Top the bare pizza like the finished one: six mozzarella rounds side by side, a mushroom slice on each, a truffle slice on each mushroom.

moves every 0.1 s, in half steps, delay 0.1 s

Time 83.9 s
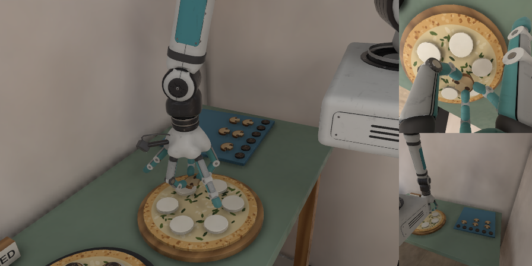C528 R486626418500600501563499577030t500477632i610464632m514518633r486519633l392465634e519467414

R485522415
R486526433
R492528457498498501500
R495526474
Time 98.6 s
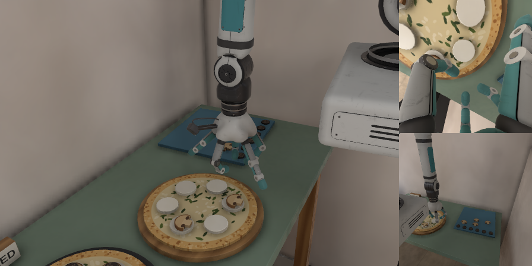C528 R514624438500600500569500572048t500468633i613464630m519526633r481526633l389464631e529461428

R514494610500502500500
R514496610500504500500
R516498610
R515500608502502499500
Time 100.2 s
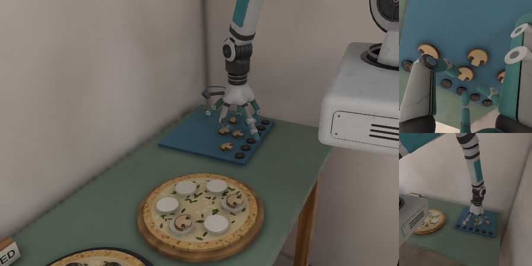C528 R522633507500600500575500567048t500468633i613463629m519526633r481526633l388464630e546480467

hold
R501518498
R502536499
R502536499
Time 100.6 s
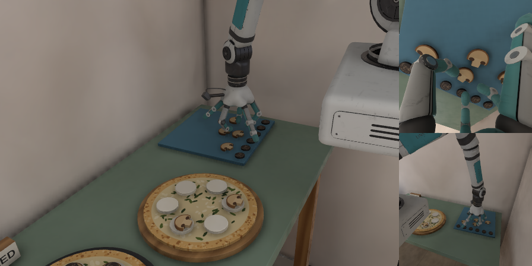C528 R522636506500600500575500566048t500468633i613463629m519526633r481526633l388464630e546481467

R502526499
R501520498
R501516498
hold
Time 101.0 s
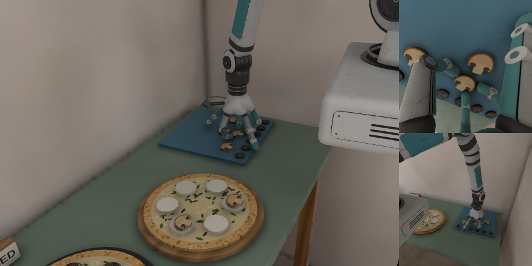C528 R522642507500600500575500566048t500468633i613463629m519526633r481526633l388464630e545487470

hold
Rt500501500m499499500r501499500l499500499
Rt500504500m497496500r503496500
Rt500508500m495493500r505493500
R501502498t500510501m494491501r506492501l498499498
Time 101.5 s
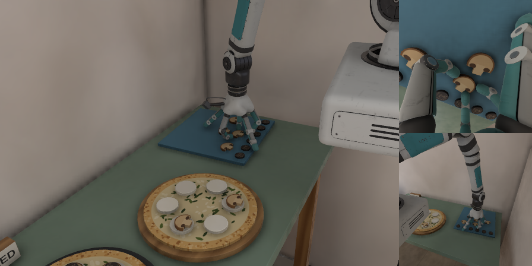C528 R522643507500600500575500566042t500471632i613463629m517523632r483523632l389464631e544487470

Rt500505501m496495501r504495501
Rt500504500m497496500r503496500
Rt500501499m499499499r501499499
Ri499500501r501499499l500500499
Ri498501502m499499499l501500500
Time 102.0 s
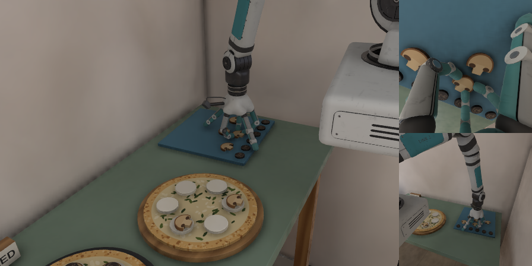C528 R522642507500600500575500566031t500476633i613463629m514519633r486519633l388464630e544487470

hold
Ri498501502l499500499
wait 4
R501500496
R501498496
R503498497
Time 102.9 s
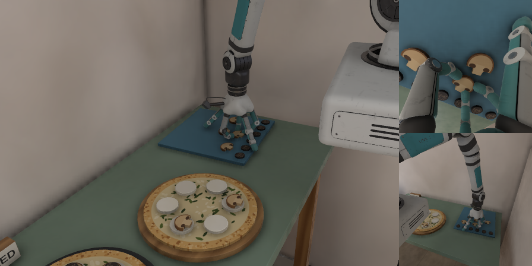C528 R522642507500600500575500566032t500476633i610464632m514519633r486519633l393465634e544487470

R503498497
R501496498
hold
R502496499
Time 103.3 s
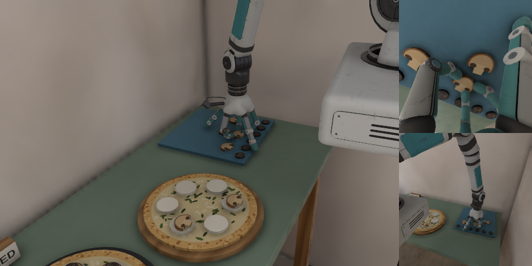C528 R522642507500600500575500566032t500476633i610464632m514519633r486519633l393465634e544487470

R502496499
hold
R501496498
hold
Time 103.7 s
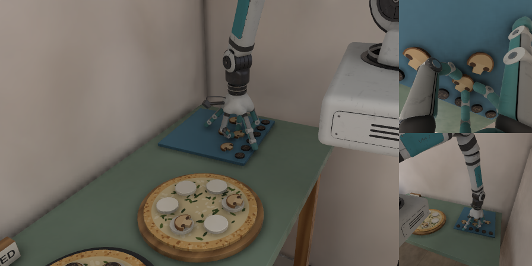C528 R522642507500600500575500566031t500476633i610464632m514519633r486519633l393465634e545487469

R499496498
R500496500
R502494499
hold
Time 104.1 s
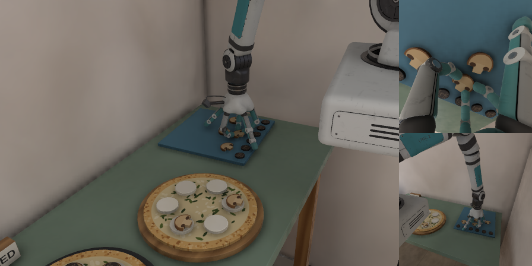C528 R522641507500600500575500566031t500476633i610464632m514518633r486519633l393465634e545486469

R501494498
R501490498
R502486499
R502480499
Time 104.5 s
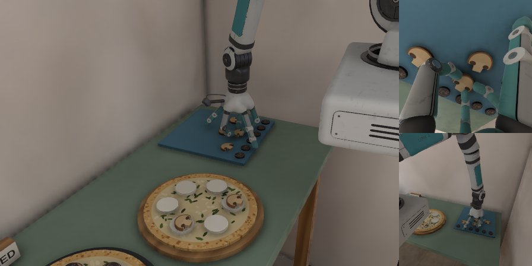C528 R522640506500600500575500566031t500476633i610464632m514518633r486519633l393465634e545485469

R500476500
R499484498
R501494498
hold
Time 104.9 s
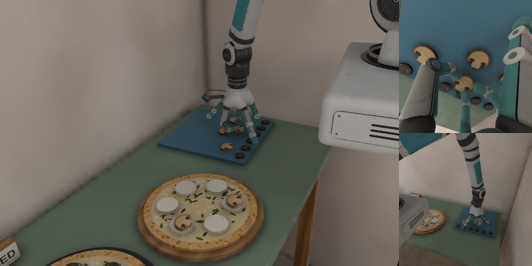C528 R522636507500600500575500566031t500476633i610464632m514518633r486519633l393465634e546482468

hold
hold
R501486496500494500500
R499474490500488500500
R497466474500484500500
